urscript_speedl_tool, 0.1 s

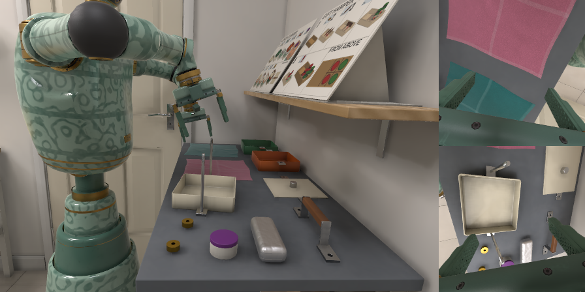R -33 112 759, 36 93 2, 91 -36 23, 110. L -88 228 1184, 24 97 1, -96 24 -15, 110. Base. Camera 335, 1 22 98, 100 -4 0

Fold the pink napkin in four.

speedl(in_tool([0.049, 0.025, 0.013, 0.13, 0.02, 0.04]), a=5) # right
rq_move(0) # right
speedl(in_tool([0.012, -0.037, 0.027, -0.13, 0.00, 0.09]), a=5) # left
rq_move(0) # left
set_base([0.000, 0.000, 0.00])
